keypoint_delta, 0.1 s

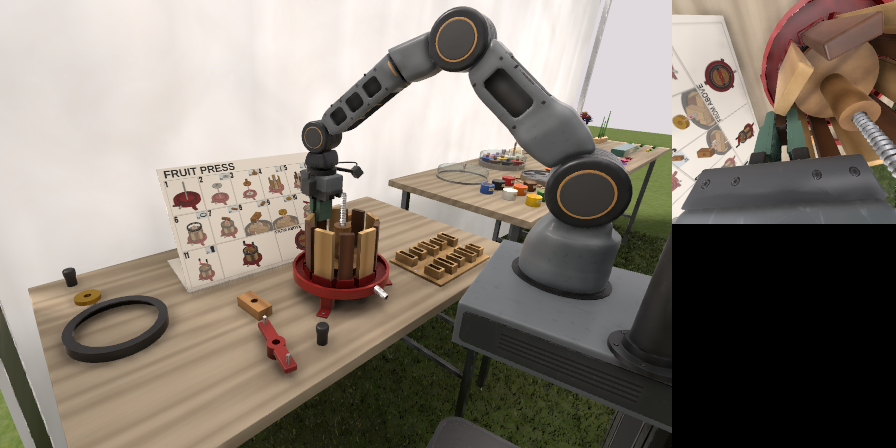R -27 329 854, 0 100 0, 67 0 -75, 12. Base. Camera 500, 1 38 92, 100 -3 0

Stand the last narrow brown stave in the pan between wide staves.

R500500500492500509508500491 B500500500
